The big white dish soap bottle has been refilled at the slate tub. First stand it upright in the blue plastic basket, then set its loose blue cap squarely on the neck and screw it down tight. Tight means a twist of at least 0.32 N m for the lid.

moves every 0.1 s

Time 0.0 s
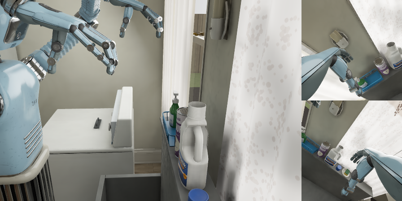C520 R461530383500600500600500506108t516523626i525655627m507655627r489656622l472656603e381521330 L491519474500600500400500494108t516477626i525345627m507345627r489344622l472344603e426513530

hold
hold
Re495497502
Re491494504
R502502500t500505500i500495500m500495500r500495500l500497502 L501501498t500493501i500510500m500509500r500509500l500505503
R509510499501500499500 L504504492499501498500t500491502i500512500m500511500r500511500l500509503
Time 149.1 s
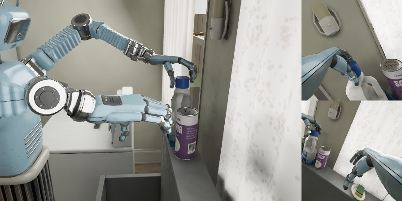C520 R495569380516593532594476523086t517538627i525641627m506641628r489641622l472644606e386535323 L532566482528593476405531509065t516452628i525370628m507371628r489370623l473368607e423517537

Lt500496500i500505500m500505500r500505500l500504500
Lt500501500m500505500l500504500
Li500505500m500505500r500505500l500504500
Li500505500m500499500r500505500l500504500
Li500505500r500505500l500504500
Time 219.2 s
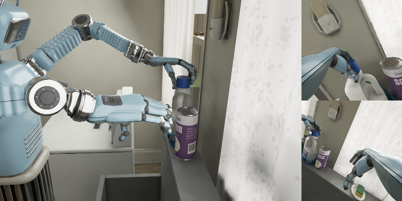C520 R495569380516593532594476523086t517538627i525641627m506641628r489641622l472644606e386535323 L533568482528593476405531509054t516443629i525374628m506372627r489378623l473376606e423518537

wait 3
Lt501489499i499511499m500508499
Lt500496500i500504500m500503500
Lt500501500i500499500m500499500r500499500l500499500
Lt500503500i500497500m500497500r500497500l500497500
L499500500t500504500i500495500m500495500r500494500l500494500
Lt500508500i500494500m500494500r500488500l500489500
Lt500509499m500497500
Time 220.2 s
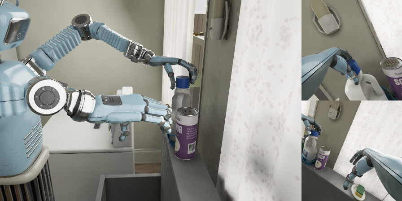C520 R495569380516593532594476523086t517538627i525641627m506641628r489641622l472644606e386535323 L532568482528593476405531509068t516451629i525368628m506366628r489370623l472367607e423518537

Ll500494500
Lt500502500i499500500
hold
Lt500499500
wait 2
Lt500497500i500504500m500505500r500504500l500504500
Lt500496500
Lt500496500i500504500m500505500r500505500l500504499
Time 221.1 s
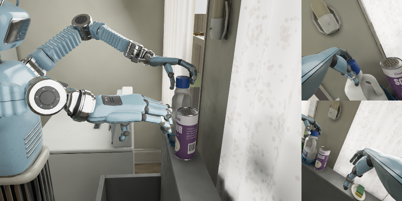C520 R495569380516593532594476523086t517538627i525641627m506641628r489641622l472644606e386535323 L532568482528593476405531509065t516452628i524370628m506370627r489370623l472367607e423518537

Lt500496500i500504500m500505500r500505500l500504499
Lt500496500i500504500m500505500r500505500l500504500
Lt500501500i500504500m500500499r500505500l500505500
Lt500501500i500499500m500500499r500504500l500505500
Lt500495500i500503500m500502500
Lt500487500i500507500m500505500
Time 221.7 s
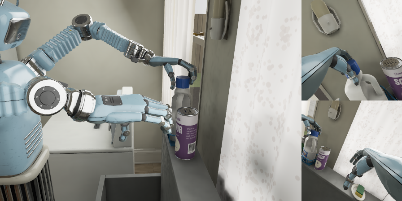C520 R495569380516593532594476523086t517538627i525641627m507641628r489641622l472644606e386535323 L533568482528593476405531509061t516450628i525373628m506372627r489377623l472375606e423518537

Lt501482500i499512500m500507500
hold
Lt501485499i499513499m500510499r500502500l500502500
L500500501t500487499
hold
hold
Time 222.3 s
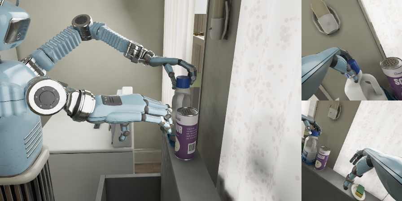C520 R495569380516593532594476523086t517538627i525641627m506641628r489641622l472644606e386535323 L532568482528593476405531509054t516444629i525374628m506373627r489379623l472377606e423518537

hold
Lt500490499i499511499m500508499
Lt500496500i500504500m500503500
Lt500501500i500499500m500499500r500499500l500499500
Lt500503500i500497500m500497500r500497500l500497500
Lt500504500i500495500m500495500r500494500l500494500
L500500500t500508500i500494500m500494500r500488500l500488500
L500500500500501500500t500509499m500497500l500491500
Lt500508499l500493500
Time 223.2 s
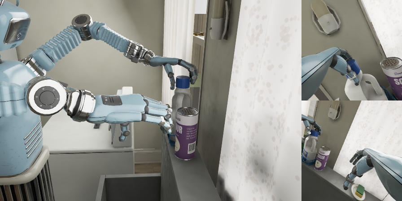C520 R495569380516593532594476523086t517538627i525641627m506641628r489641622l472644606e386535323 L533568482528593476405531510070t516453629i525367628m506366627r489368623l472366606e423518537

Lt500503499
hold
Lt500499500
hold
hold
Lt500495500i500504500m500505500r500504500l500505500
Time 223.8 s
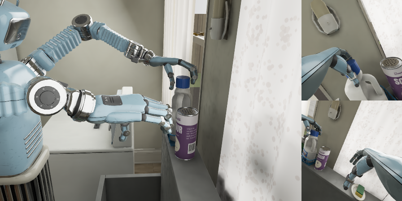C520 R496569380516593532594476523086t517538627i525641627m506641628r489641622l472644606e386535323 L533568482528593476405531510073t516455628i525367628m506366627r489366623l472363606e423518537

hold
Li500504500m500505500r500505500l500505500
Lt500495500i500505500m500505500r500505500l500505500
Lt500495500m500505500r500505500l500505500
Lt500501500i500505500m500500499r500505500l500505500
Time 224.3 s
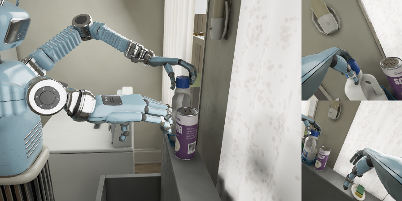C520 R495569380516593532594476523086t517538627i525641627m507641628r489641622l472644606e386535323 L533568482528593476405531510060t516449628i525373628m506373627r489373623l472372606e423518537

Lt500498500i500501500m500501500r500504500
Lt500491500i499505500m500503500
Lt500484500i499509500m500506500
Lt501483499i499511499m500507499
Lt501484499i499513499m500509499r500502500l500502500
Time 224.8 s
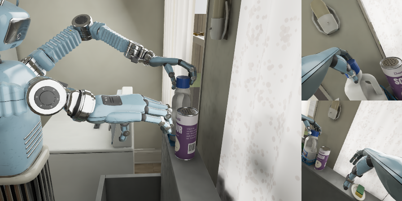C520 R495569380516593532594476523086t517538627i525641627m506641628r489641622l472644606e386535323 L532568482528593476405531510055t516445628i525374628m506372627r489377623l472374606e423518537

hold
Lm500510499
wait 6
Lt500493500i500508500m500506500
Lt500499500i500501500m500501500
Lt500502500i500498500m500498500r500498500l500498500
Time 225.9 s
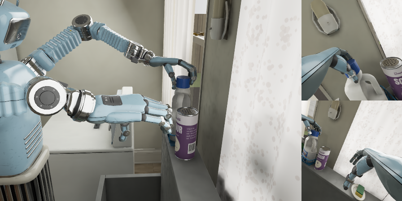C520 R495569380516593532594476523086t517538627i525641627m506641628r489641622l472644606e386535323 L533568482528593476405531510056t516445628i525373628m506372628r489379623l472376606e423518538

Lt500503500i500496500m500496500r500495500l500495500
Lt500508500i500493500m500493500r500488500l501492500
Lt500510500i500493500m500494500l500489500
Lt500509499i500497500m500499500l500492500
Lt500504499
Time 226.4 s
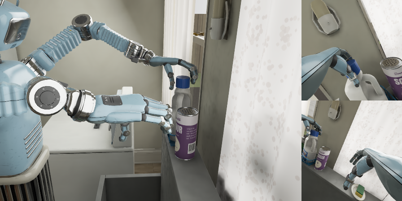C520 R496569380516593532594476523086t517538627i525641627m506641628r489641622l472644606e386535323 L533568482528593476405531510074t516457628i525366628m506366628r489367623l472363606e423518537

L500498501t500500499
L501493502500500501500
L501491502t500499500
L501494501
L500498500
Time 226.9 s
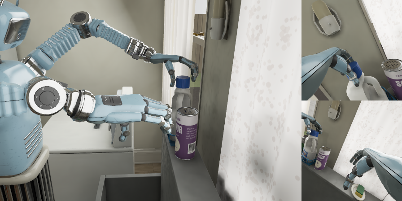C520 R495569380516593532594476523086t517538627i525641627m506641628r489641622l472644606e386535323 L533565483527593476405530510072t516455628i525366628m506367628r489366623l472363606e423515536

hold
hold
Lt500495500i500504500m500505500r500504500l500505500
hold
Lt500495500i500504500m500505500r500505500l500505500
Lt500502500i500504500m500505500r500505500l500505500
